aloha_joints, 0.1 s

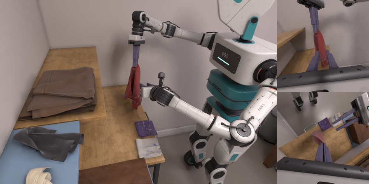R joints 98 32 -72 68 -85 100 -106, 581 -180 1135, 11 23 -97, 57 78 25, 2. L joints 60 29 -57 83 -66 51 -59, 550 -53 1066, 10 -94 -33, -99 -9 -6, 31. Torso joints 403. Base. Camera 764 756 1575, -18 -81 -55, -98 20 3
[1.049, 0.510, -0.998, 1.449, -1.151, 0.890, -1.027, 0.24, 1.706, 0.555, -1.261, 1.187, -1.487, 1.742, -1.843, 0.01, 0.403, 0.000, 0.000, 0.000]

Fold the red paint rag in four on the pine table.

[1.018, 0.524, -0.988, 1.465, -1.144, 0.871, -1.046, 0.24, 1.707, 0.567, -1.264, 1.213, -1.495, 1.732, -1.721, 0.00, 0.403, 0.000, 0.000, 0.000]
